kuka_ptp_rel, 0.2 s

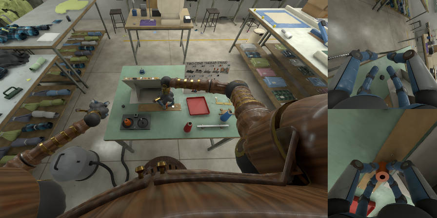R joints 41 65 -105 97 63 -80 84, 635 -137 43, 0 0 -100, 93 -37 0, 34, tips 0 -27 178, 27 0 178, 0 27 178, -27 0 178. L joints 83 64 -122 124 -1 -66 -84, 661 381 138, 76 19 -62, 52 40 76, 44, tips 0 32 179, 32 0 178, 0 -32 179, -32 0 179. Torso joints 420. Base. Head -11 58. Camera 104 -12 869, 51 -10 -85, -20 -98 0

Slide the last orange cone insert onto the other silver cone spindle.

R: PTP_REL {A1 -0.24, A2 1.34, A3 0.44, A4 1.66, A5 1.16, A6 -0.83, A7 1.33}
R: GRIP(19.6)
L: PTP_REL {A1 0.00, A2 0.06, A3 0.06, A4 0.08, A5 0.09, A6 -0.05, A7 -0.02}
L: GRIP(44.4)
SET_torso({t1 -0.9})
